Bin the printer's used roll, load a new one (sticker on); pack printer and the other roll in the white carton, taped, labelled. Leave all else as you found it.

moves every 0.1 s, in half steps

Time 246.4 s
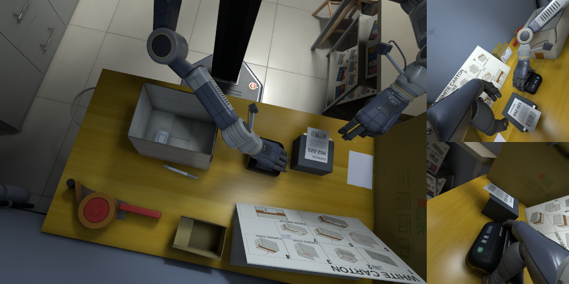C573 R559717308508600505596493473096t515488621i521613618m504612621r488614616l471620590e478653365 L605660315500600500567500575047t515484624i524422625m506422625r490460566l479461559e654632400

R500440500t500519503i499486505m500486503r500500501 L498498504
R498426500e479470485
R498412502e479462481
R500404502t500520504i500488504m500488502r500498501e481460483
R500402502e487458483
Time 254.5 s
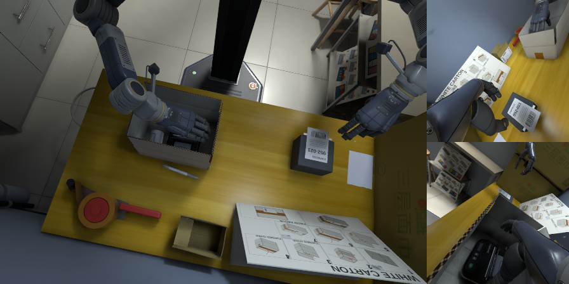C573 R491691324508599506598493480096t514476617i521617617m504618619r488619614l472613595e427654391 L604660315500600500567500575047t515484624i524422625m506422625r490460566l479461559e654632400

R498410502i500501500e487460483
R498410502e489460481
R500410502t500499500e491458478
R500410502e493456478
R500410502e495454478
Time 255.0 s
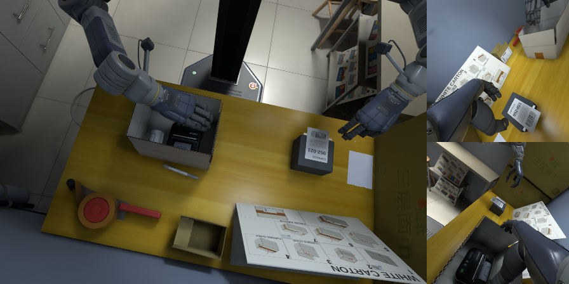C573 R490666324508600505598493480096t515476616i521618617m504618619r488619614l473613596e424642386 L604660315500600500567500575047t515484624i524422625m506422625r490460566l479461559e654632400

R500434502
R498472502
R498496502
hold
hold
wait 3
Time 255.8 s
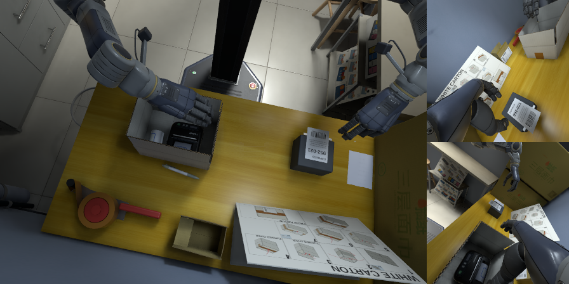C573 R491660324508599506598493480096t515476616i521618617m504618619r488619614l473613596e423638385 L605660315500600500567500575047t515484624i524422625m506422625r490460566l479461559e655632400

R498502502
hold
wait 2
R500498504 Lt500503500i500497500m500499500
Lt500516501i500482499m500489500r500499505l500500502
Lt498532497i499468494m499471496r498488531l501501516
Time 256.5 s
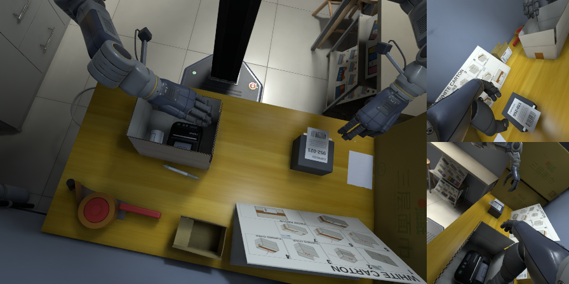C573 R491661324508599506598493480096t515476616i521618617m504618619r488619614l473613596e423638385 L604660315500600500567500575054t515488625i524417625m506420625r490460567l479461560e655632400

Lt499542488i498460487m498461490r495450548l496477542
Lt500535485i497466484m498459484r497424536l492435537
Lt499523485i498479487r499426511l487418510
Lt500510491i499490493m499487492r502453491l494435484
Lt501505495m499496497r502485494l500474485
